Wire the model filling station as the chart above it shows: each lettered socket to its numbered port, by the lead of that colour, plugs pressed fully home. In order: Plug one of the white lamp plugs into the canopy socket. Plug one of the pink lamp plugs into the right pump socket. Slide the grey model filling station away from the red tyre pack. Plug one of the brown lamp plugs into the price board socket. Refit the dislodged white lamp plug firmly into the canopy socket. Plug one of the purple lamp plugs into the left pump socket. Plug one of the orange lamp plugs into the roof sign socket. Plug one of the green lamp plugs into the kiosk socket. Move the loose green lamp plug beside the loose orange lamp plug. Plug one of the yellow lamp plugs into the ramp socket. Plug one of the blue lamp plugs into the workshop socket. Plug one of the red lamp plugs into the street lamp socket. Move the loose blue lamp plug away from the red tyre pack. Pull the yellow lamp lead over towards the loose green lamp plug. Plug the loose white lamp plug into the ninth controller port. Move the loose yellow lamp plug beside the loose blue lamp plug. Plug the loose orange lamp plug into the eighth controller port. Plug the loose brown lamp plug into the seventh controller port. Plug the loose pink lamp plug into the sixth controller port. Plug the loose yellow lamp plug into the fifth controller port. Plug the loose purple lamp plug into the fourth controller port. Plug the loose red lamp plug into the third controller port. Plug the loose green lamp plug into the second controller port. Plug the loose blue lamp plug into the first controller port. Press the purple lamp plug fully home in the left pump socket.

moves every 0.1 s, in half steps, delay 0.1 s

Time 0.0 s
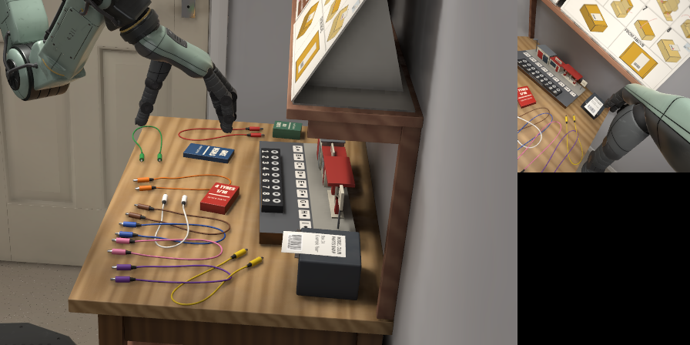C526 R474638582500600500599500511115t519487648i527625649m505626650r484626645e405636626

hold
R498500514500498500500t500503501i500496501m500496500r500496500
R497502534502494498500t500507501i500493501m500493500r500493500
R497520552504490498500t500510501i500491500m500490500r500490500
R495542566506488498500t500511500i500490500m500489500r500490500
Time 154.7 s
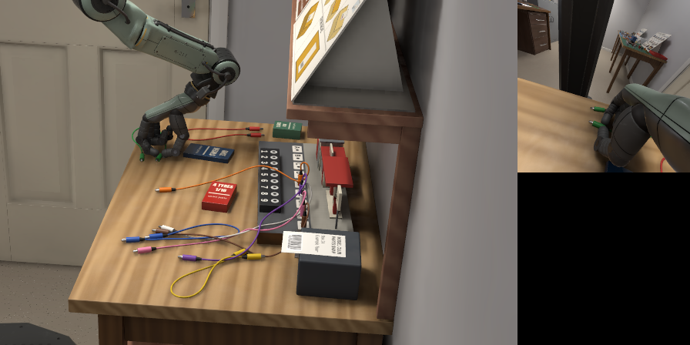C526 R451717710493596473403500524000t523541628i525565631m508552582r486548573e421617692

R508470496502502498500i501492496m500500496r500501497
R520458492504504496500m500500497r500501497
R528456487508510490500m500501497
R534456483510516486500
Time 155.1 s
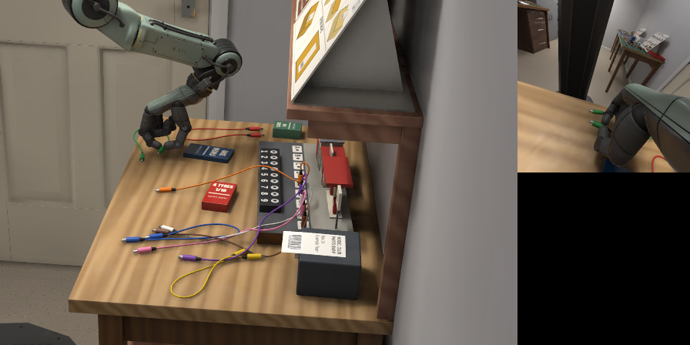C526 R454709709496597475404502527000t523542629i525565631m508552578r486550569e415621687

R536454479512518484500m500501498r500502498
R548450477516524478500
R562448473519530472500
R573448467521536466500
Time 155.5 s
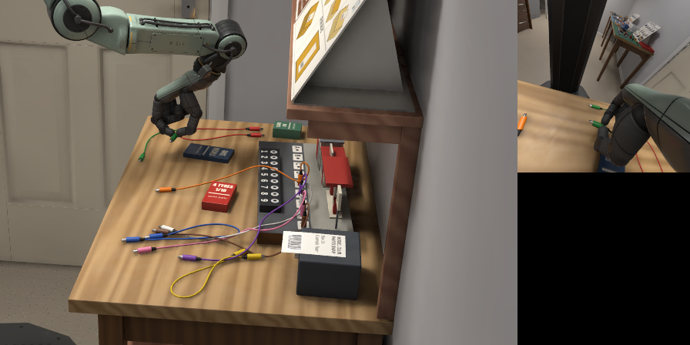C526 R464699705508599486411513543000t523542629i525565631m508554575r486552567e408625679

R583450462523544460500
R589454460525550458500
R593462460525552458500
R595470462525554456500
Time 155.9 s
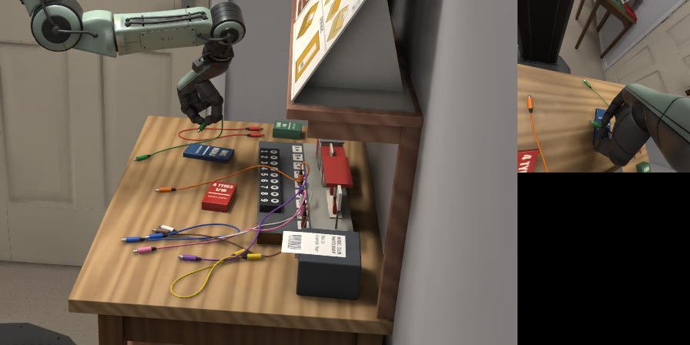C526 R481689698530595496432524570000t523542629i525565631m508554575r486552567e403627672

R593478462523554456500
R591486464521554458500
R587496468519554462500
R583502468517552464500
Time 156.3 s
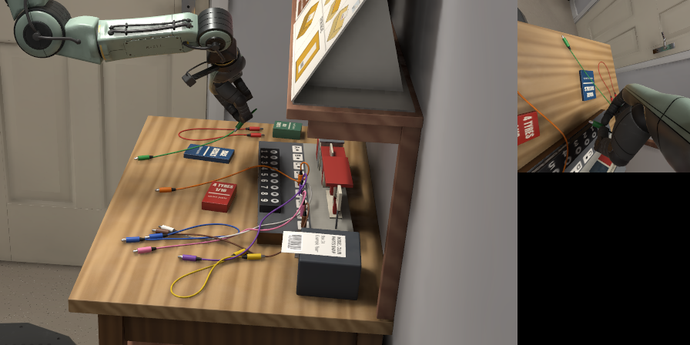C526 R503683690556582494474524594000t523542629i525565631m508554575r486552567e397629668

R578510473515546466500
R572518475515544468500
R568524477513542470500
R564534477512538474500
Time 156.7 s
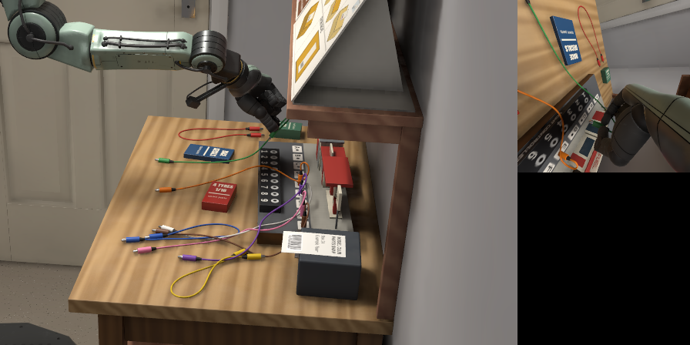C526 R521685684570569481514513598000t523542629i525565631m508554575r486552567e395630668

R558540481510534476500
R542542485506524484500
R528538489502512492500
R514524494
